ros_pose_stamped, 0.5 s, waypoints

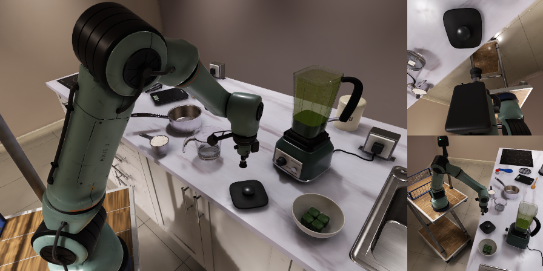R 720 55 188, -1 0 -100, 0 -100 0, 40. Camera 472 -465 711, 20 79 -58, 96 -29 -7
pose: {position: {x: 0.7200, y: 0.0554, z: 0.1878}, orientation: {x: 1.000, y: 0.000, z: -0.004, w: 0.000}}
gripper: {position: 0.0400}

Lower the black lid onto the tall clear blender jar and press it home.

pose: {position: {x: 0.7554, y: 0.0883, z: 0.0887}, orientation: {x: 1.000, y: 0.000, z: 0.000, w: 0.000}}
